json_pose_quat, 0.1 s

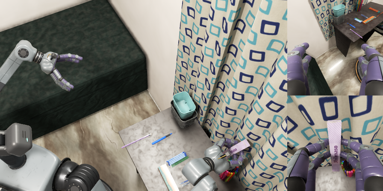R 422 -789 278, 71 -57 -41, -69 -70 -21, 27, tips 22 -23 175, 22 23 175, -22 23 176, -22 -23 176. L 594 80 297, 19 -75 -63, -98 -14 -12, 151, tips 22 88 176, 22 -88 176, -22 -88 176, -22 88 176. Camera -129 -592 1450, 51 20 -84, 31 -95 -4
{"right": {"position": [0.422, -0.789, 0.278], "rotation": [0.120, 0.755, -0.371, 0.527], "gripper": 0.027, "thumb": [0.022, -0.023, 0.175], "index": [0.022, 0.023, 0.175], "middle": [-0.022, 0.023, 0.176], "ring": [-0.022, -0.023, 0.176]}, "left": {"position": [0.594, 0.080, 0.297], "rotation": [0.239, 0.667, -0.609, 0.357], "gripper": 0.151, "thumb": [0.022, 0.088, 0.176], "index": [0.022, -0.088, 0.176], "middle": [-0.022, -0.088, 0.176], "ring": [-0.022, 0.088, 0.176]}}

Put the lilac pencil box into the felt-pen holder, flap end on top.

{"right": {"position": [0.407, -0.796, 0.281], "rotation": [0.135, 0.752, -0.303, 0.569], "gripper": 0.012, "thumb": [0.022, -0.014, 0.172], "index": [0.022, 0.009, 0.170], "middle": [-0.022, 0.008, 0.171], "ring": [-0.022, -0.009, 0.171]}}
